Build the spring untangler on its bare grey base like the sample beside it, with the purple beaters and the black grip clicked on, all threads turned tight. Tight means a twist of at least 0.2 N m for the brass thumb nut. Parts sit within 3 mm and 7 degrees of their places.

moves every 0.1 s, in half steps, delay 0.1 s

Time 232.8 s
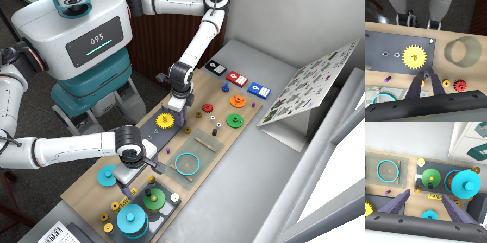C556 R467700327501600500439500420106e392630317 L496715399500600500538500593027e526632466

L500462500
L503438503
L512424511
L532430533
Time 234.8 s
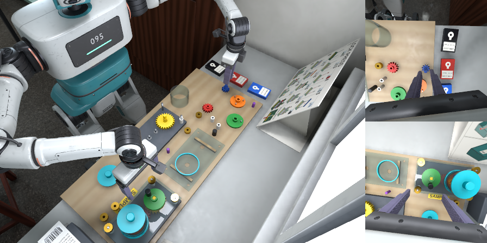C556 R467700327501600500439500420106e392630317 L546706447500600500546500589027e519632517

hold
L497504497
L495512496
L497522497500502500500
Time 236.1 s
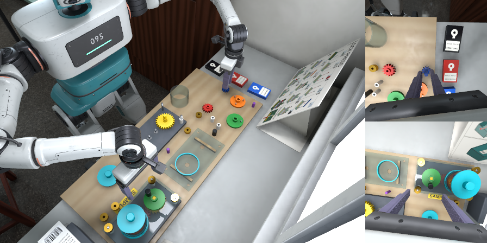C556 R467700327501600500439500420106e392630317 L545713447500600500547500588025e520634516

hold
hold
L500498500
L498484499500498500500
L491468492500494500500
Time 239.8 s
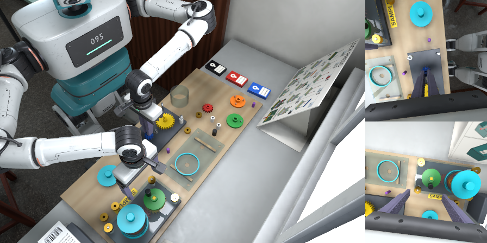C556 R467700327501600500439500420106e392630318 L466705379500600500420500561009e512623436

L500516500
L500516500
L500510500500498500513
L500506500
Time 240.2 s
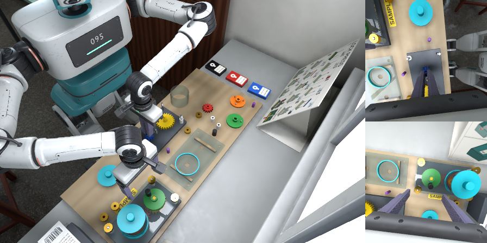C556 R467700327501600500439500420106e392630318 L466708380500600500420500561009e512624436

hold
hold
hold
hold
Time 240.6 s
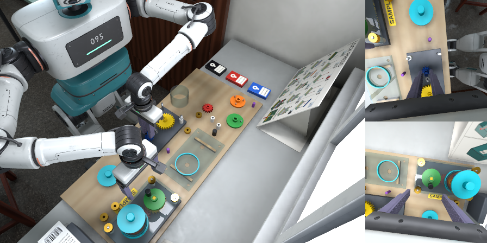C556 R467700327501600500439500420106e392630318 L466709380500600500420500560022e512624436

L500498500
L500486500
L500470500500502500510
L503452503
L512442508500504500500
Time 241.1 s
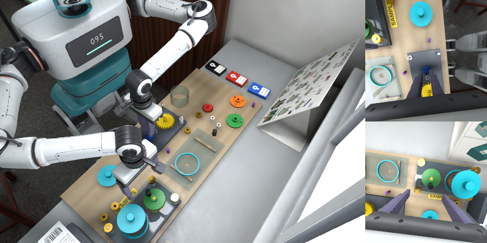C556 R467700327501600500439500420106e392630318 L466704380500600500420500561022e512623437

L537452525500512500500
L562468541500520500500
L576486553500524500500
L580498557500526500500
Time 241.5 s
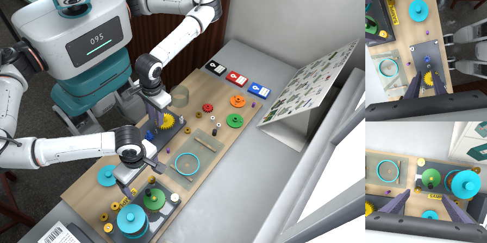C556 R467700327501600500439500420106e392630317 L476695386500600500428500569032e517618446

L580506557501526498500e531504583
L580510557501526498500
L581514556503526500500
L581520556503526500500
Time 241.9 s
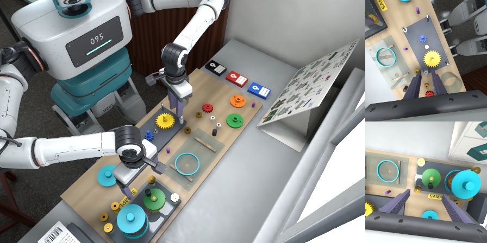C556 R467700327501600500439501420106e392630317 L494696399500600499443501582032e524620465

L577524555501524498500
L577528555501524498500
L576532553500526500500
L571538549500524500500e498514560
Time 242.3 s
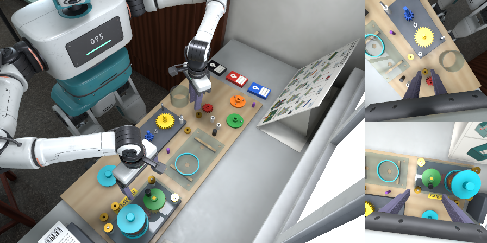C556 R467700327501600500439501420106e392630317 L512702411500600500460500592032e527625482

L559540542501518498500e497512543
L546538530501514498500
L527534518501510498500
L512524508
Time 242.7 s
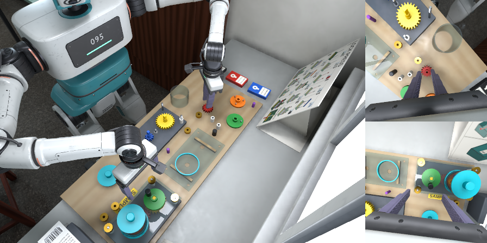C556 R467700327501600500439500420106e392630318 L524710419500600500472500596032e527629492

L502512501
hold
L500500500
hold
L500500500
L498510499
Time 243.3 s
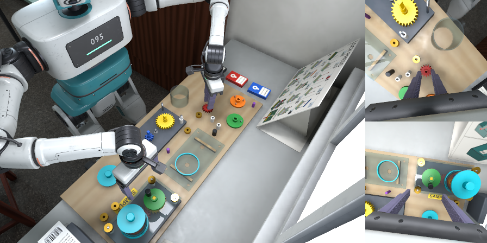C556 R467700327501600500439500420106e392630318 L524713419500600500473500596032e527631493

L498522499
L500522500499500502500
L500516500
hold
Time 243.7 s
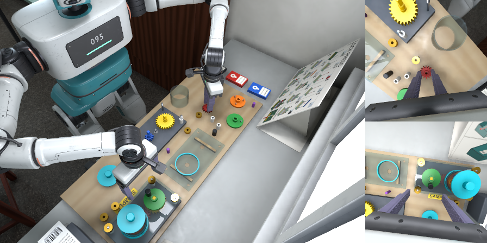C556 R467700327501600500439500420106e392630318 L524716419500600500473500596032e527632492

hold
L500500500500500500468
hold
hold
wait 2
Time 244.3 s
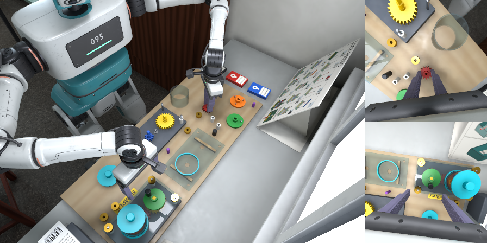C556 R467700327501600500439500420106e392630318 L524717419500600500473500596032e527633492

hold
L500498500
L498486499
L495468496
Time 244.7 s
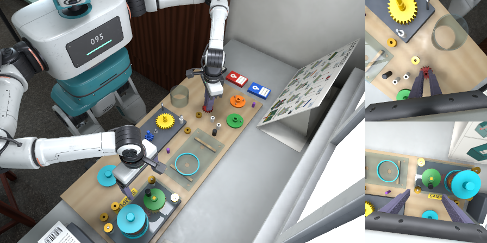C556 R467700327501600500439500420106e392630318 L524717419500600500473500596017e527632492

L478450486
L456440472500498500500
L438442461501496498500
L429450456e501468445
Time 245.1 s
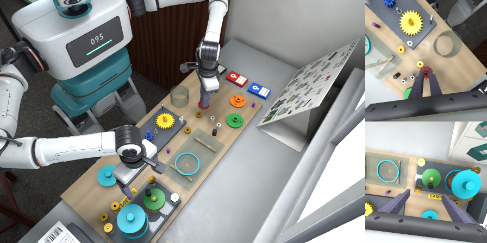C556 R467700327501600500439500420106e392630318 L517706415500600500472500596017e527629490

L423460451500496500500e499470438
L419468450500496503500e496476432
L417474449500496503500
L419480447499496502500
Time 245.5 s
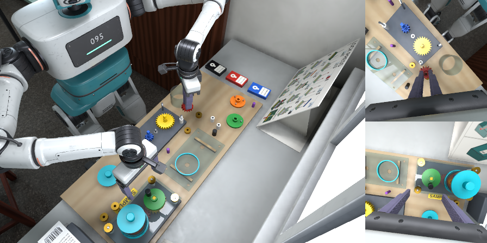C556 R467700327501600500439500420106e392630318 L500697404500600501469500595017e527622476

L419486447499496502500
L416490447499496502500
L419500450500496500500
L426512454
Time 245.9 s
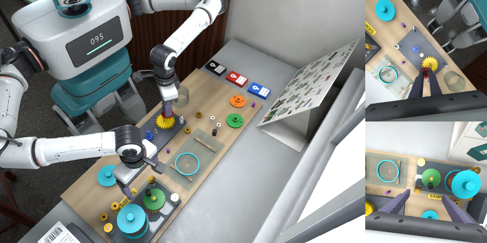C556 R467700327501600500439500420106e392630318 L481694393500600501466500594017e522619458

L448532468499498502500e480506450
L473548482
L490552494
L497546497
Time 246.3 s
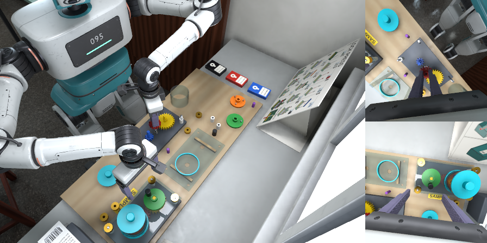C556 R467700327501600500439500420106e392630318 L471702387500600501465499594017e517621445

L500532500
L502516501
L502510501
L500508500
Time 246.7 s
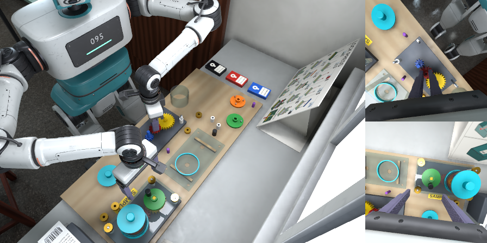C556 R467700327501600500439500420106e392630318 L471708387500600500465500594017e517625444

L500508500
L500508500
L500510500
L500508500
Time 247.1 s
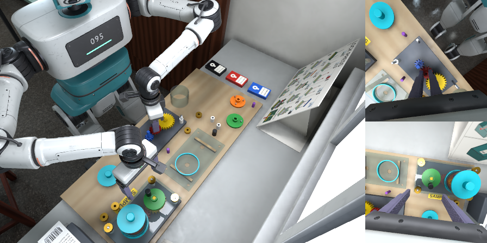C556 R467700327501600500439500420106e392630318 L471710387500600500465500594017e517626444

L500506500
L500506500
hold
hold
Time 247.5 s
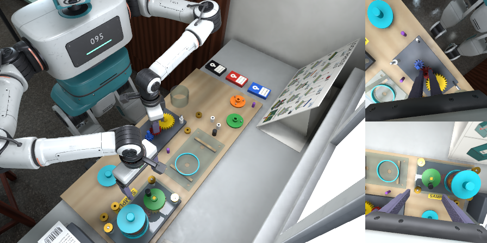C556 R467700327501600500439500420106e392630318 L471712387500600500465500594017e517627444

hold
L500504500
L500508500
L500508500
L501506498500500500511
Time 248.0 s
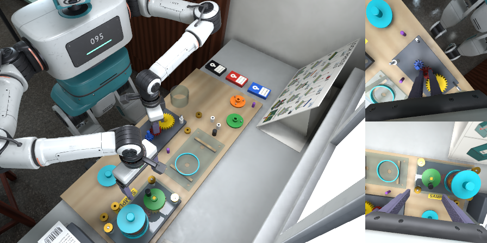C556 R467700327501600500439500420106e392630318 L471713387500600500465500594017e517628443

hold
hold
hold
hold
L500500500
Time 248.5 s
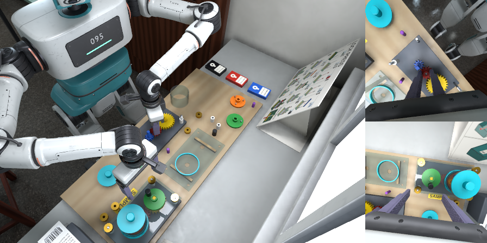C556 R467700327501600500439500420106e392630318 L471713387500600500465500594028e517628443

L500496500
L500484500
L504468501
L523454507500512500503
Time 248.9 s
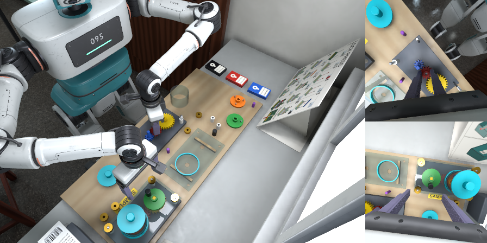C556 R467700327501600500439500420106e392630318 L471712387500600500465500594028e517627443

L546448517500526500500
L572458524500538500500
L590476528500548500500
L597490529500552500500
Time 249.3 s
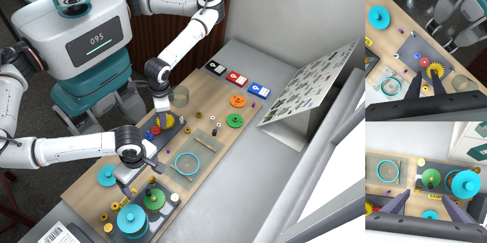C556 R467700327501600500439501420106e392630318 L481702390500600500482500598031e521623453

L598498531501552498500
L598504531501552498500
L598510531501552498500e511508555
L597518529501552498500e507508546
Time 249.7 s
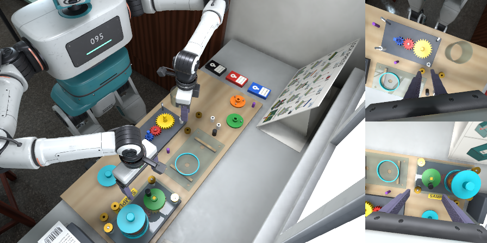C556 R467700327501600500439501420106e392630317 L503701396500600500522500598031e526625468

L594524527500550500500
L580532525500544500500
L561536519500534497500
L536532510500520497500
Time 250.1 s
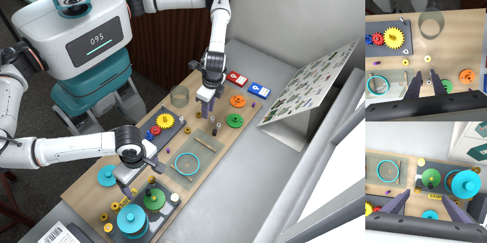C556 R467700327501600500439500420106e392630317 L523706402499600500556501583031e527629477

L516524503500510497500
L504514501
L500504500500500500500
hold
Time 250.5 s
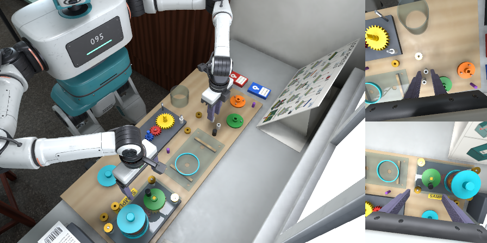C556 R467700327501600500439500420106e392630318 L528712404500600500564500577031e528631478

hold
L500510500
L497522500
L497528500
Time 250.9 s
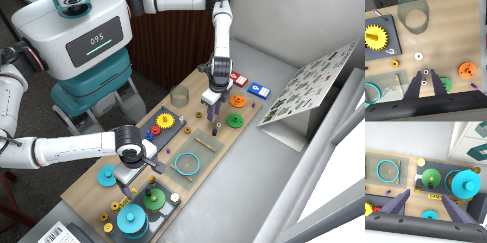C556 R467700327501600500439500420106e392630318 L528713404500600500563500577031e528632478

L500526500
L500518500
L500512500
hold
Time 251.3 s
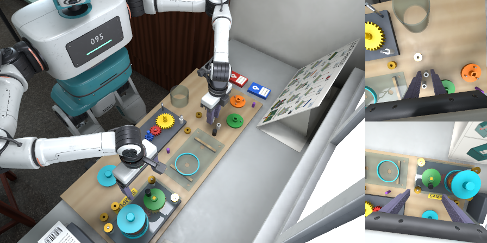C556 R467700327501600500439500420106e392630318 L528718404500600500563500577031e528634477

L500502500
L500500500500500500469
hold
hold
hold
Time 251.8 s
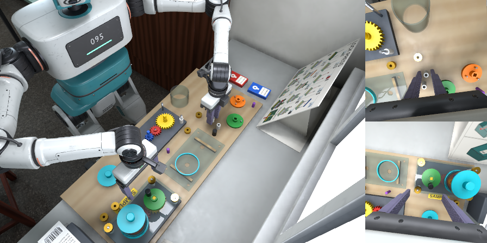C556 R467700327501600500439500420106e392630318 L528718404500600500563500577025e528635477

hold
hold
L500498500
L498484499
L493466502
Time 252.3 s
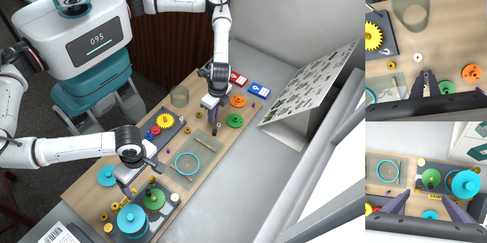C556 R467700327501600500439500420106e392630318 L528718404500600500563500577014e528635477

L471446506500504500500
L448434510500508500500
L429438514500510500500e496462510
L413448517502512501500e496464505
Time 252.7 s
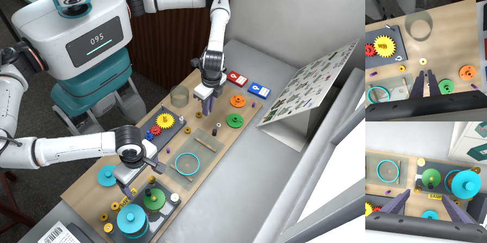C556 R467700327501600500439500420106e392630318 L520706405501600499567500575014e528630480

L406458519502514501500e497478497
L403468519502514501500e498482493
L399476521502514501500
L399484521502516501500
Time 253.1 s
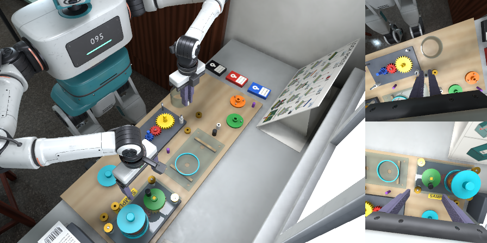C556 R467700327501600500439500420106e392630318 L499697410501600500574499567014e527624480

L403498519500514503500
L412510516500512503500
L440524511502508501500
L468534506502506501500
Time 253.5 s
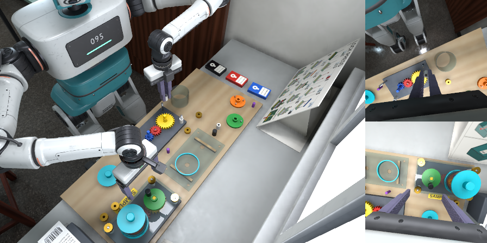C556 R467700327501600500439500420106e392630318 L479697414501600500580499559014e526622473

L487528502
L497518500499500502500
L500512500
L503508500e500496503
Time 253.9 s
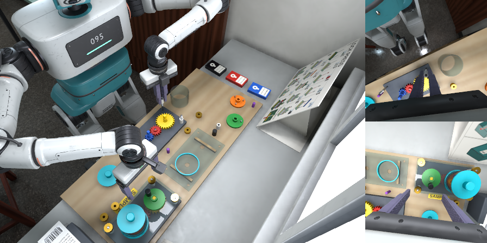C556 R467700327501600500440500420106e392630318 L476703415500600500581500558014e526625470

L501508498
L500506500
hold
hold
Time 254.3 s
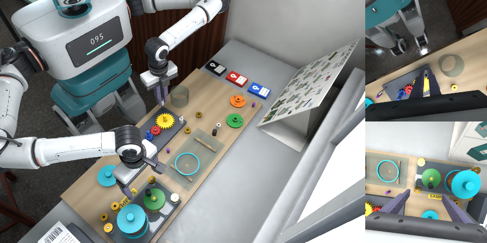C556 R467700327501600500439500420106e392630318 L476704415500600500581500558014e526625470

hold
L500514500
L500526500
L500532500
L501532498
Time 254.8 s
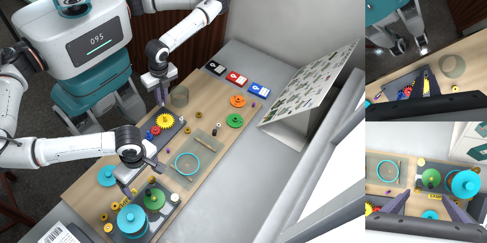C556 R467700327501600500439500420106e392630318 L476707415500600500581500558014e526626469

L500528500
L500524500
L500518500
L500512500500500500512
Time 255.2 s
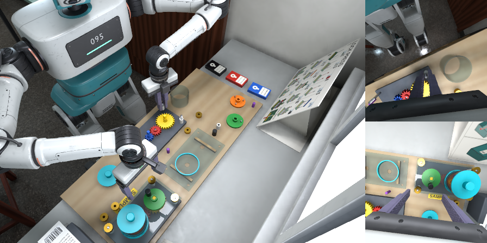C556 R467700327501600500439500420106e392630318 L477714415500600500581500558014e527630468

hold
hold
hold
L500498500
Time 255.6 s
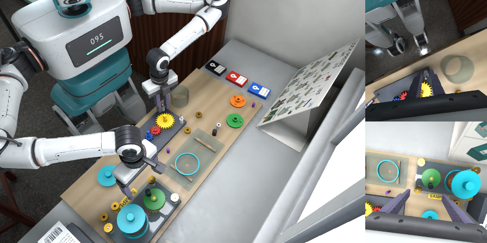C556 R467700327501600500439500420106e392630318 L477715415500600500581500558026e527631468

L500486500
L500468500500500500504
L501446498500498500500
L510430498500492500500
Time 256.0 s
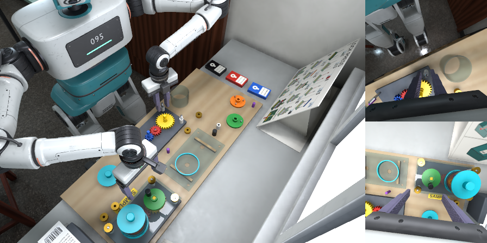C556 R467700327501600500439500420106e392630318 L477712415500600500581500558030e527629469

L536438489500474500500
L567454479500454500500e497474527
L586474472502440501500e500486527
L593490470500434500500e500498516
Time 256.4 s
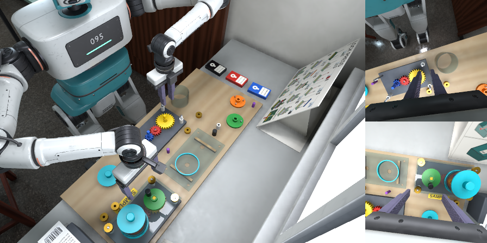C556 R467700327501600500439500420106e392630318 L484698412500600500568500573030e526623474

L594502469500432500500e502504513
L597508468498432499500e500504500
L596516470500432497500
L594522469500432497500
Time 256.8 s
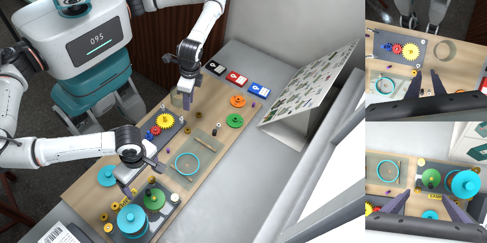C556 R467700327501600500439500420106e392630318 L505698405499600500523500597030e527623476

L592528469498434499500
L587534470498438499500
L572540476498448499500
L554540481498460499500
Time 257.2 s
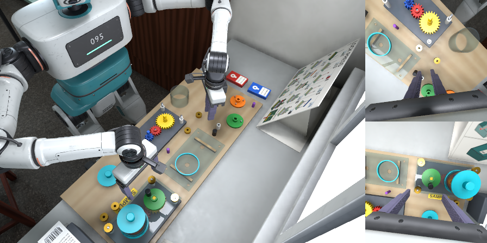C556 R467700327501600500439500420106e392630318 L526704398499600500472500596030e527627472

L532532488500476497500
L515524495
L505512497498498499500
hold
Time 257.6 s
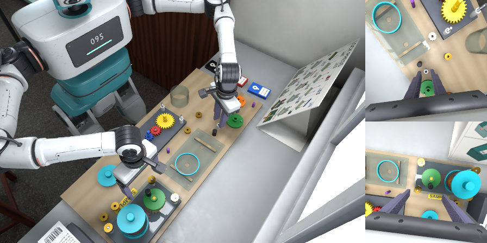C556 R467700327501600500439500420106e392630318 L534711395500600500453500588030e527630468

hold
hold
L499512502
L497524500
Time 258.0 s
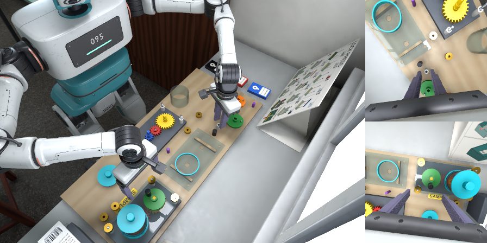C556 R467700327501600500439500420106e392630318 L534711395500600500453500588030e527631469

L497528500
L500524500
L500520500
L500512500
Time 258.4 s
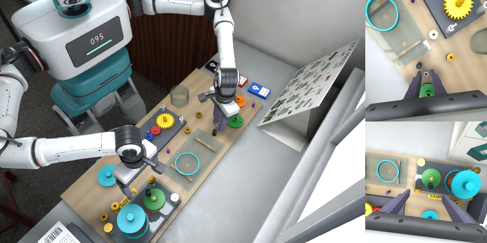C556 R467700327501600500439500420106e392630318 L534717395500600500453500588030e527633468

L500506500
hold
hold
L500498500500500500470
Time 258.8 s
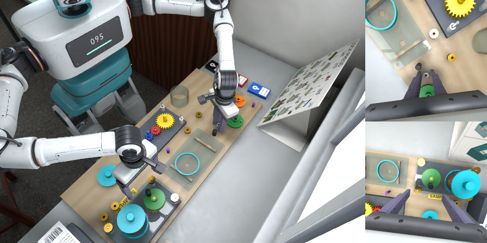C556 R467700327501600500439500420106e392630318 L534719395500600500453500588030e527634468

hold
hold
hold
hold
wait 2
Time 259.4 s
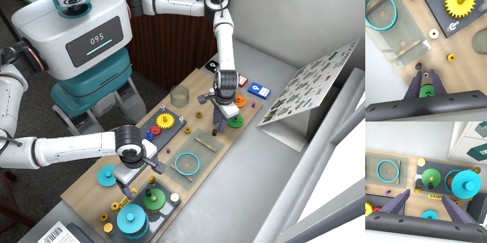C556 R467700327501600500439500420106e392630318 L534718395500600500453500588026e527634468

hold
L500498500
L500484500
L497464497
